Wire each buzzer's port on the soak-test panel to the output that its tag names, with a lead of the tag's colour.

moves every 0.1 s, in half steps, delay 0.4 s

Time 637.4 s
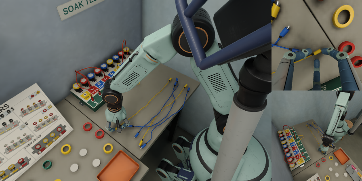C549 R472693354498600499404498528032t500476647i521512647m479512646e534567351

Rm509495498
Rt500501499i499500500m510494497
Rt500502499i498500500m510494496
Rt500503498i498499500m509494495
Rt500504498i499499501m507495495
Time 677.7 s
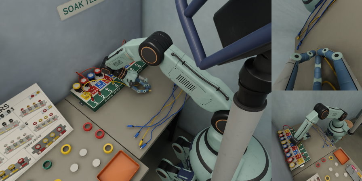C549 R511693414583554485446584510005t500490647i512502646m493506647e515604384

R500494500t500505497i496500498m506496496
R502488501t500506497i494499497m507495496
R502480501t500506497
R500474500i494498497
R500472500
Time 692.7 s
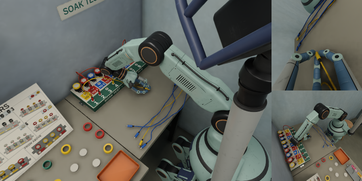C549 R510693412582555485446584511010t500487648i511508647m489507646e515604384

R500488500t500517491i483487488m518491489
R500482500t500516491
R500478500
R500472500m518492489
R500472500
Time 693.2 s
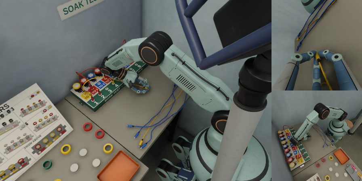C549 R510693412582555485446584511005t500490647i509507646m491505645e515604384

R500476500
R500480500
R500488500
R500494500
hold
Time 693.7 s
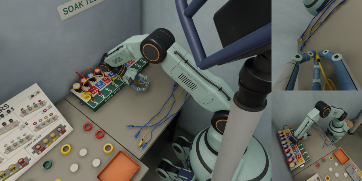C549 R510686412582555485446584511005t500490647i509507646m491505645e517600383

R500498500m518493489
hold
hold
R494494498497496508500
R488484498498492518500
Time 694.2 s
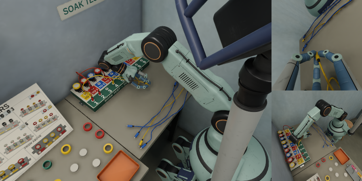C549 R510683412582555485446584511005t500490647i509507646m491505645e517598382

R482472498497490527500
R473462497495488532500
R463450496497488535500
R453436496496488537500m518494490
R447430494495488534500
R441424494495486534500
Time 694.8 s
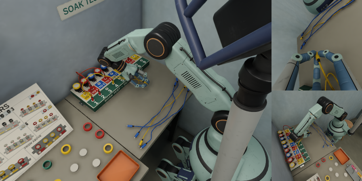C549 R508680412576564487436577506005t500490647i509507646m491506645e520591379

R434424494497486535500
R434428494497488535500i482487487m520493489
R428432494497488535500i483487488m519494489
R422440492495488534500i482487487
R416456492495486534500t500519489i479486484m522492486
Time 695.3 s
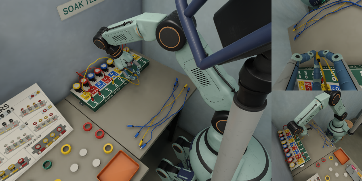C549 R494663411552585492415552494006t500490647i509507646m491506645e529578372

R413476495497486535500t500521488i476484482m524490484
R417512495497488535500t500521487i475484481m525489483
R427548496496488537500
R451580500496488537500
R475594504497488535500
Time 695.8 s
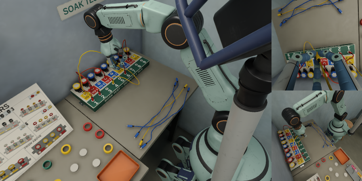C549 R472647409524597493404522482005t500490647i510507646m491506645e532574369

R492592504497488528500
R499586504497492522500
R499572504497496514500
R499556504
R499538502t500519489i478486484m522491486
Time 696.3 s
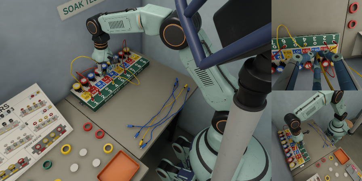C549 R455661409493599491405490470005t500491647i510507646m492506645e531575370

R500524500t500515492i482488488m518494490
R501512498
Ri481488487
R500500500m518493489
hold
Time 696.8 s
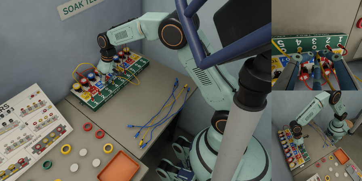C549 R454678410482598488408479467005t500491647i510507646m492506645e530578373

hold
R499506502503500499500
R499510502
R499516502503500499500
R499518502
R500518500
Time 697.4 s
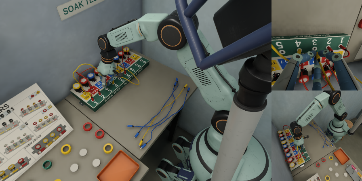C549 R454680410482598489408479467006t500490647i510507646m492507646e530578373

R500518500
R500518500
R500518500
R500520500t500517490i478487484m520492487
R500524500t500518489i476486482m522490485
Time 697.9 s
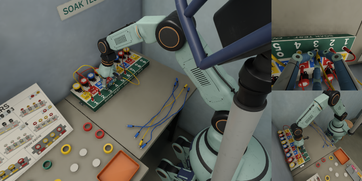C549 R454684410483598490408481466006t500490647i510507646m492507646e528579374

R500526500t500520488i473484480m524489483
R498524499t500520487i475483481m522484482
R498524499
Rt500519488
hold
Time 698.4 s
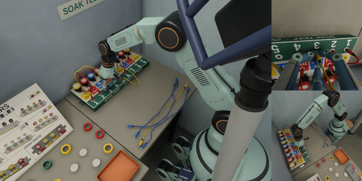C549 R455686410482598490408480466005t500492646i510509646m492508645e528580374

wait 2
R498524499499500502500
hold
R498522499
R498522499498500499500
hold
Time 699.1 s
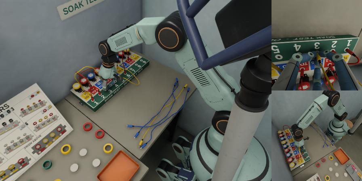C549 R455686410482598491408480466005t500492645i509509645m492507645e528580374

hold
hold
R498522499500500500500
hold
R498524499500500500500
hold
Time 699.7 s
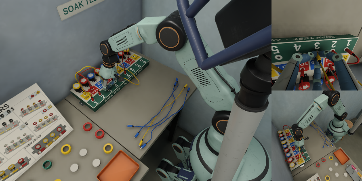C549 R455686410481598490408478466005t500493645i509509645m492507645e528580374

hold
hold
R498526499500500500500
hold
hold
R496528499500500500500
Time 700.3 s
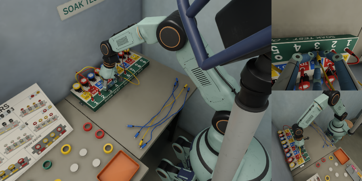C549 R455686410480597491408478466005t500493645i509509645m492507645e529580374

hold
hold
hold
R498518499
R498510499
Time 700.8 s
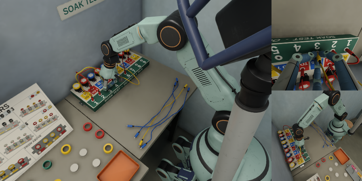C549 R455686410478597492409477466005t500493645i509509645m491507645e529579374

R498502499500500500500
R500496500502500501500
R500496500
Rt500519489i479486485m520488486
Rt500515491i483488489m516490490
hold
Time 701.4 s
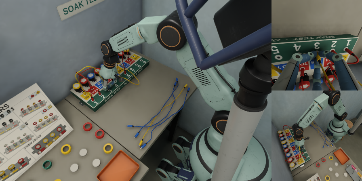C549 R455686410479597491409477466005t500492646i509508645m491507645e529579374

Rt500512494i487491493m513493493
Rt500504498i495497498m505497498
Rt500499500i501500500m499500500
Rt500497500i502501500m497501500
Rt500496499i503502499m496502499
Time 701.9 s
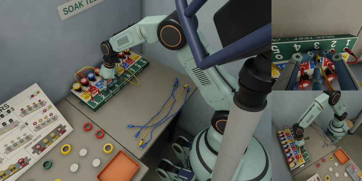C549 R455686410479597492409477466006t500491646i509508646m491506645e530578373

hold
R500500500m499501500
Rt500497500i501500500
Ri501499501m499500501
hold
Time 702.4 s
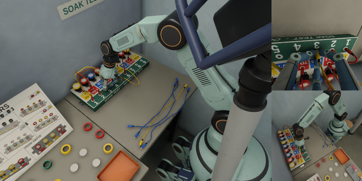C549 R455685410479597492409477466012t500487646i512509646m488508645e530578373

R500500500501500498500i501499501
R498496499504500489500t500499501m499500501
R496492499508500477500
R495490496512500472500
R495492496512500472500
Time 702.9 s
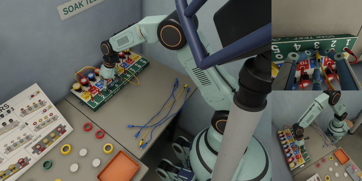C549 R455685410479597492409477466017t500484646i514509646m486508646e530578373

R496494499508502484500
hold
R502500501501500498500
hold
hold
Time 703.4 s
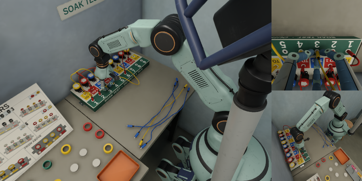C549 R454683410499600500406499465018t500483647i515509647m485508647e524582372

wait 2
Rt500506500i496497500m505497500
hold
Rt500506500i496497500m505497500
Rt500506500i499499500
Rt500506499m501500499
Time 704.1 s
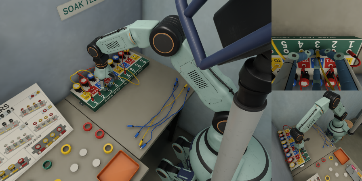C549 R455683410500600501406500465018t500483647i515509647m485508647e523583371

Rt500506499i500500499
Rt500507496i488494494m512494494
Rt500514491i478487486m521487486
Rt500519487i472483479m528483479
Rm527485480
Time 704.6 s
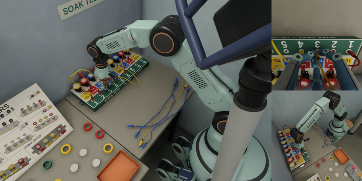C549 R454683410500600501406500465008t500491647i513507647m489506648e523583371

Ri473486480
hold
Rm526487480
hold
hold
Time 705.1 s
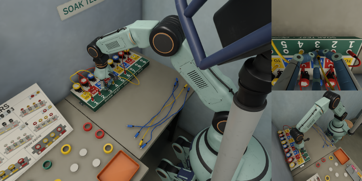C549 R454683410500600500406500465003t500494646i511506646m491504646e523583371

R500504500
R500510500
R500514500
R500518500
R500518500t500517489m527488481
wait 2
R500520500
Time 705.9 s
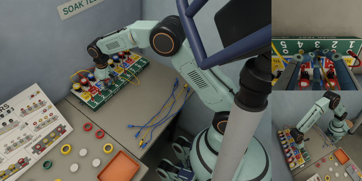C549 R454684410500600501406500465003t500494645i511506646m491504646e523583372

R500524500
Rt500518489m526486481
hold
hold
R500526500
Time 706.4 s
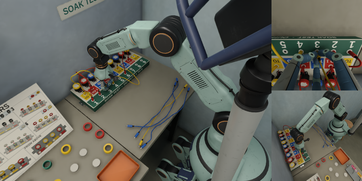C549 R454684410500600501406500465003t500495645i511506646m491505646e523583372

R500528500
R502528501
hold
hold
R504526501494500506500
R505526504489500513500
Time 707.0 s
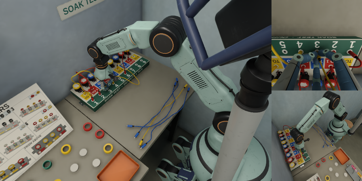C549 R454685410499600501406500465003t500495645i511506646m491504646e523583372

R507526504488500517500
R506526502488500515500
R503524503493500508500
R500518500497500503500
hold
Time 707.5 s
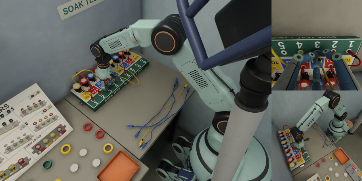C549 R455685410494600497406493466002t500495645i511506646m491504646e525582373

hold
R498512499
R498506499
R498502499500500500500
R500498500
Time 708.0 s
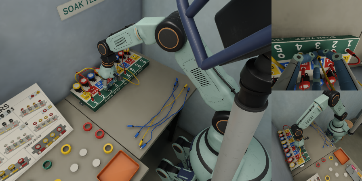C549 R455686410485599492407483466003t500495645i511506646m491504646e528580374

R500498500
hold
hold
R500498500
hold
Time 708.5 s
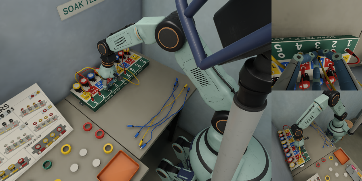C549 R455685410485599492407483466003t500494645i511505646m491504646e528580374

hold
hold
R500496500
hold
hold
R500494500
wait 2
Rt500501497i490495494m510495493
Rt500493499i506503500m494503500
Rt500493499
Rt500493498i505504499m495504499
Rt500491499i505504499m495504499
Rt500488502i506505501m494505500
Rt500489503m492506501
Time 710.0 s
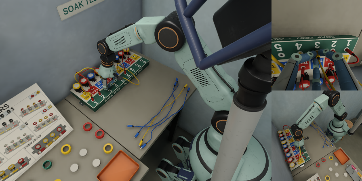C549 R455685410485599492407483466009t500490645i514506646m488504646e528580374

Ri503502501
Rm496503501
hold
hold
hold
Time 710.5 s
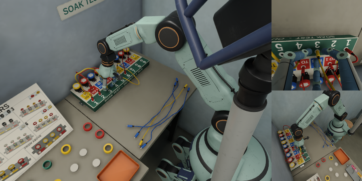C549 R455684410485599492407483466032t500475646i521512646m480511646e528580374

hold
R500502500
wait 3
R501494498504500495500
R499484497506500489500
R498472499509500486500
R498466499510500484500
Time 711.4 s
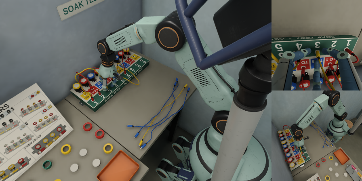C549 R455685410485599492407483466035t500474647i522512646m477513646e528580374

R498470499507500486500
R498480499506500489500
R498492499504500493500
hold
R500500500
